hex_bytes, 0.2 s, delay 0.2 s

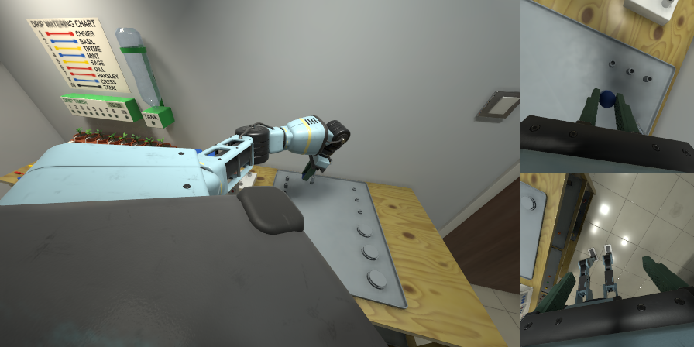R 293 261 -139, 0 100 0, 41 0 -91, 110. L 192 470 562, -34 94 3, 7 -1 100, 25. Base. Head 66 39. Camera 609, 0 63 77, 100 0 0

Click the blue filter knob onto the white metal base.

800800800800800800000A1E83B8D57DE7F4865DB5800800800800800
